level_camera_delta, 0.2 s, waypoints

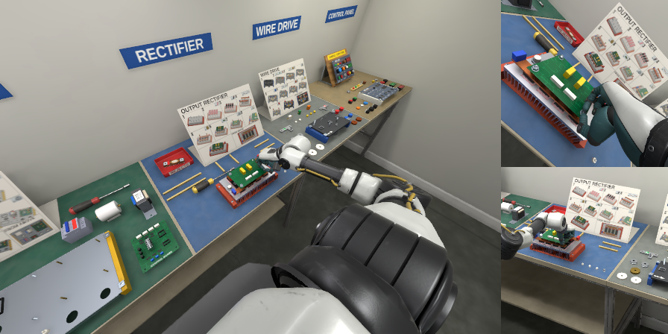R 63 616 537, -6 100 5, -79 -8 61, 1, tips 17 34 106, 19 57 108, 7 44 66, -10 40 59, -21 40 54. Base. Head -40 48. Camera 699, 0 74 67, 100 0 0

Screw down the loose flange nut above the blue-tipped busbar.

R501500499501533500499t501510495i501490494m500500498r500501498l500501498 B500500500
